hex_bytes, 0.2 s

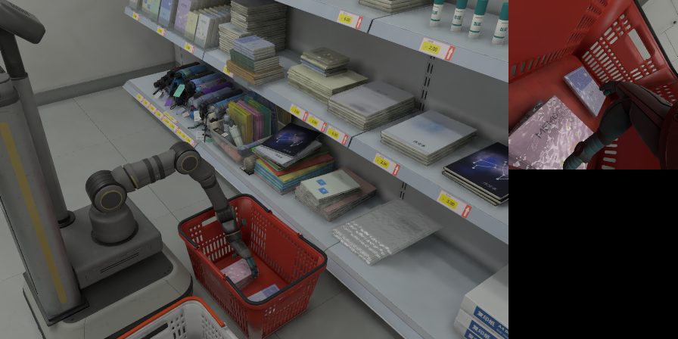R -39 1279 1239, -3 100 -6, 60 -3 -80, 81, tips 12 -27 93, 18 106 93, 3 107 94. Base. Camera 1378, 0 56 83, 100 0 0

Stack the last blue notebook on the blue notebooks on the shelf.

7F8A568197EA80D8590008117FA7F9800800800800800800800800800
